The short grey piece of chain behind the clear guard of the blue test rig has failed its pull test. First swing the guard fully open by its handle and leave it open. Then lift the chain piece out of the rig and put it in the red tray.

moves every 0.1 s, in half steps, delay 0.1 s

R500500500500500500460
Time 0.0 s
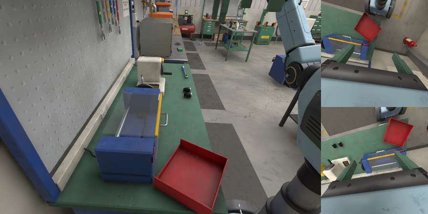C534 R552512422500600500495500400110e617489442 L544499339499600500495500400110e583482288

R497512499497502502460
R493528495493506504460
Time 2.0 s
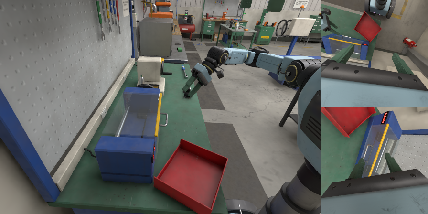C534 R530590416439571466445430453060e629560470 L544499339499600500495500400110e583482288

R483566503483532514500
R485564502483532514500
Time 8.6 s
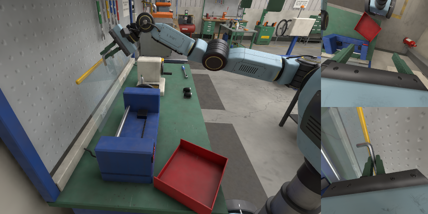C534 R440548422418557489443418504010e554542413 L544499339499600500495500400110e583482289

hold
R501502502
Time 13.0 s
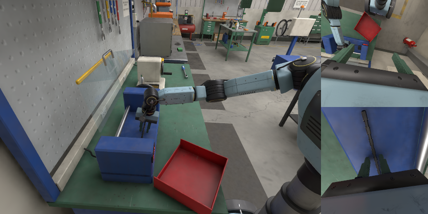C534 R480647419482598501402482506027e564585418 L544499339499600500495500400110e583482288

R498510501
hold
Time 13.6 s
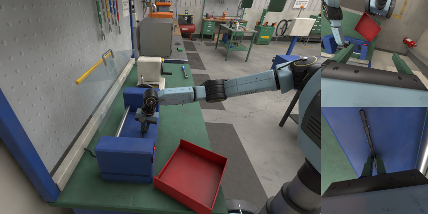C534 R480648419483598501402483506010e563584417 L544499339499600500495500400110e583482288

R500502500
R503490501
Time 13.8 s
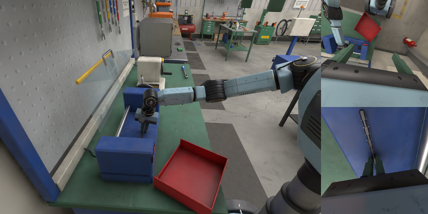C534 R479648419482598501402482506009e563584417 L544499339499600500495500400110e583482288

R504470500
R507448501
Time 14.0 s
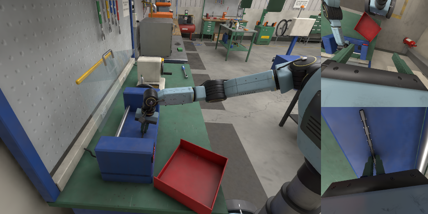C534 R480648419483598501402482506009e563584417 L543499339499600500495500400110e583482288

R514434501
R524426502
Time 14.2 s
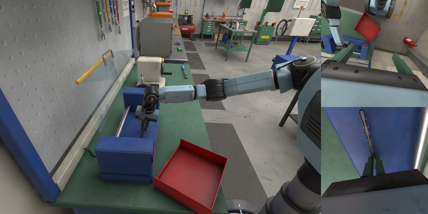C534 R480642419482598501402482506009e564584420 L543499339499600500495500400110e583482288

R531428501500502500500e522502538
R534438499
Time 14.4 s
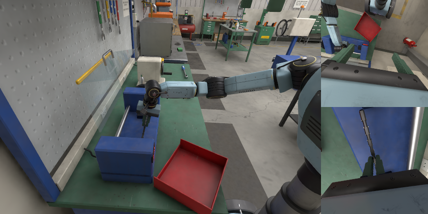C534 R483635419482598502402482506009e566583425 L544499339499600500495500400110e583482288

R534454499
R530466499
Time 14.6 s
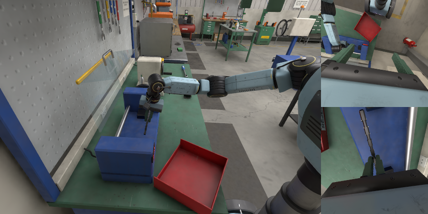C534 R486628418482598502402482507009e569584429 L544499339499600500495500400110e583482288

R521480500
R509492500
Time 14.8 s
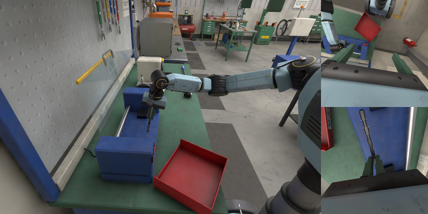C534 R490624418482598502402482507009e571584432 L544499339499600500495500400110e583482288

hold
hold
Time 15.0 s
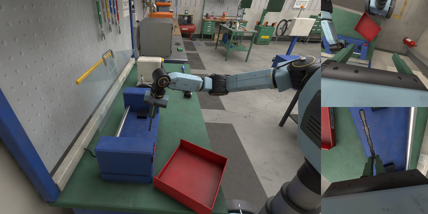C534 R491623418482598502402482507009e572584433 L544499339499600500495500400110e583482288

hold
R520498495
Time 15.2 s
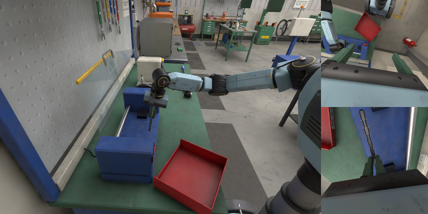C534 R491623418483598502402482507009e571584432 L543499339499600500495500400110e583482288

R542494490
R560494475498500501500
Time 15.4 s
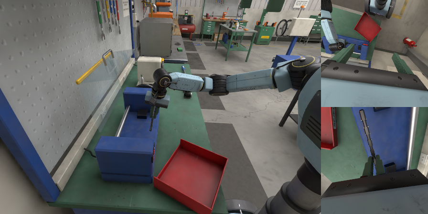C534 R493623417482598502402482507009e572585433 L543499339499600500495500400110e583482288

R569496459
R575500441499500498500
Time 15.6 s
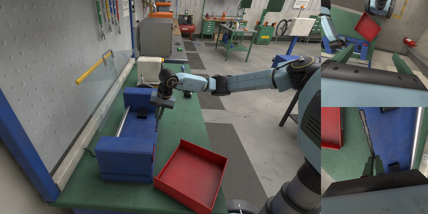C534 R500622414482598501402482507009e576587437 L544499339499600500495500400110e583482288

R578502426500500496500e523516512
R574508416499498494500e511506507
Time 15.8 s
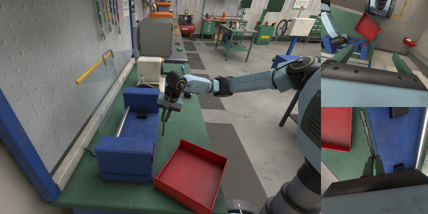C534 R508622407482598502402482506009e580590439 L543499339499600500495500400110e583482288

R570512412e502498503
R566516410497498495500e494496497
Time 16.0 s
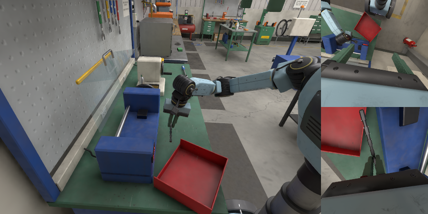C534 R516623398484599501401484506009e582590439 L544499339499600500495500400110e583482288

R562520407497498495500e487504485
R560528406499500494500e481506474
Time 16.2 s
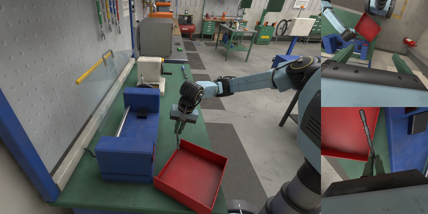C534 R523625389486599501401486505009e581590439 L544499339499600500495500400110e583482288

R556536408499500494500e482514464
R549546412
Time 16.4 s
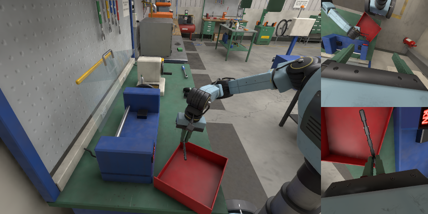C534 R529628379488599501401488506009e579591437 L544499339499600500495500400110e583482289

R544560420498498497500
R535578436
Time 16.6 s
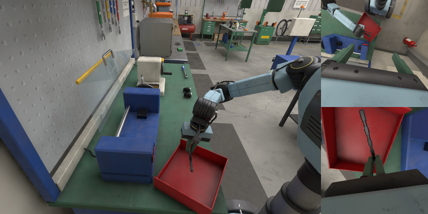C534 R534634370489599501401489505009e578594432 L544499339499600500495500400110e583482288

R522590453499500498500
R512590472
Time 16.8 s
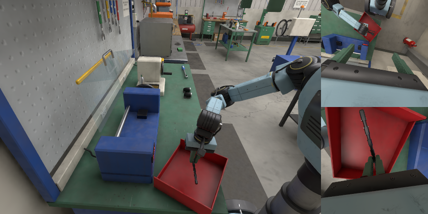C534 R537643363490600501401490505009e578598428 L544499339499600500495500400110e583482288

R506578487
R502562496
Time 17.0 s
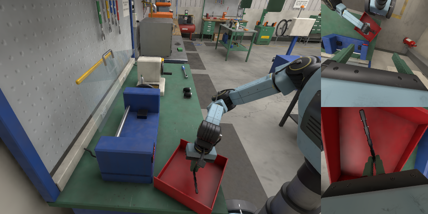C534 R538653361491600501401491505009e580602425 L543499339499600500495500400110e583482288

R499546498
R500532500
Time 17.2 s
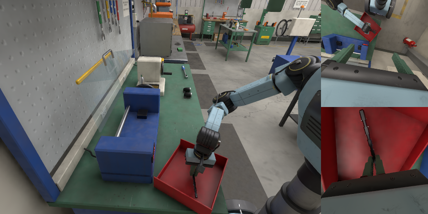C534 R538659361490600501401490505009e582604424 L544499339499600500495500400110e583482288

R500518500
R500508500
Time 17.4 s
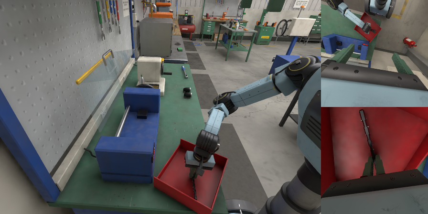C534 R538662361490600501401490505009e582605423 L543499339499600500495500400110e583482288

hold
hold
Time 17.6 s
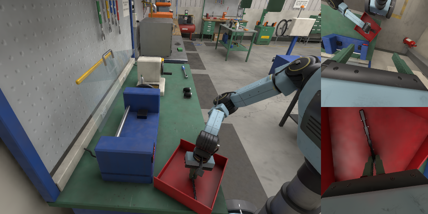C534 R538662361490600501401490505009e583605423 L544499339499600500495500400110e583482288

R500500500500500500510
R500500500500500500509
hold
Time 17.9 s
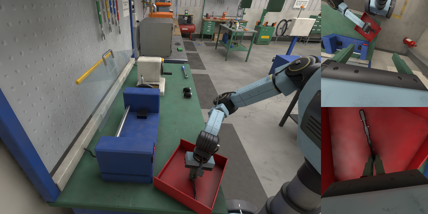C534 R538662361490600501401490505013e583605423 L544499339499600500495500400110e583482288

hold
R500496500
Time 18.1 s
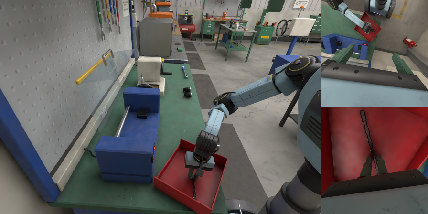C534 R538662361490600501401490505018e583605423 L544499339499600500495500400110e583482288

R502482499
R503466501500500500512
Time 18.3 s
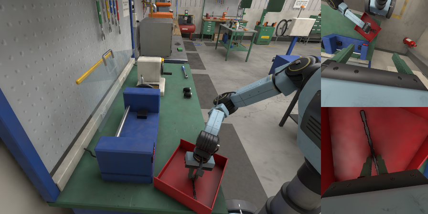C534 R538662361490600501401490505018e583605423 L544499339499600500495500400110e583482288

R505444502
R507428501500500500540e488486507
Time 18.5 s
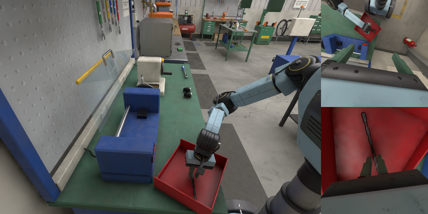C534 R539659361490600501401490505022e582604424 L544499339499600500495500400110e583482288

R508414502500500500540e484482504
R510408501500500500540e473466509
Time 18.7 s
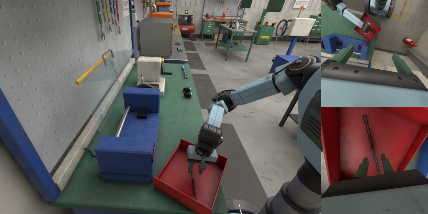C534 R539651361490599500401490505044e581602425 L543499339499600500495500400110e583482288

R509414500500500500540e461448513
R509428500502498499537e460440514
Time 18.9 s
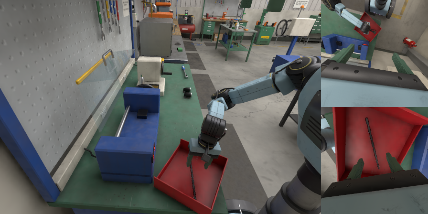C534 R540641361490599500401490505073e578599426 L544499339499600500495500400110e583482288

R504444500e466444513
R504460500e475454509
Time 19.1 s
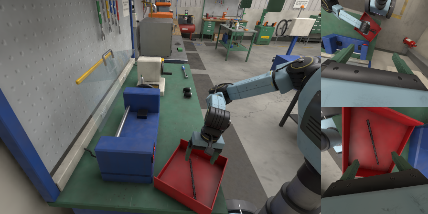C534 R541633361490599501401490505101e574593428 L544499339499600500495500400110e583482288

R503480501e488474507
hold
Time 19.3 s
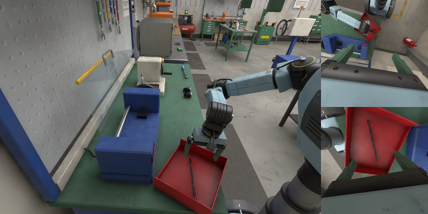C534 R542628361490599501401490504110e571588429 L544499339499600500495500400110e583482288

hold
hold
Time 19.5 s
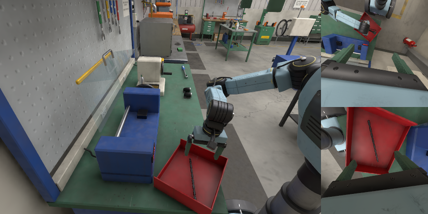C534 R542627361490600501401490504110e571587429 L544499339499600500495500400110e583482288

hold
hold
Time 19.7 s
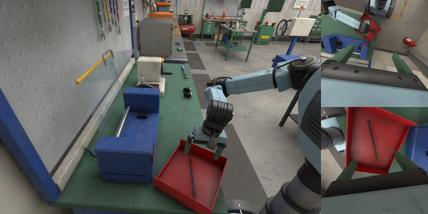C534 R542628361490600501401490504110e571587429 L544499339499600500495500400110e583482288

hold
hold
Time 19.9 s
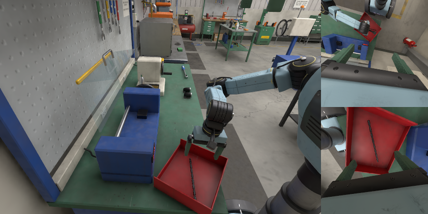C534 R542628361490600501401490504110e571587429 L544499339499600500495500400110e583482288

hold
hold
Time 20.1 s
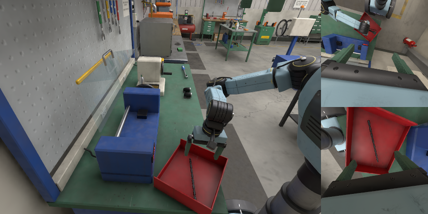C534 R542628361490600501401490504110e571587429 L544499339499600500495500400110e583482288

done
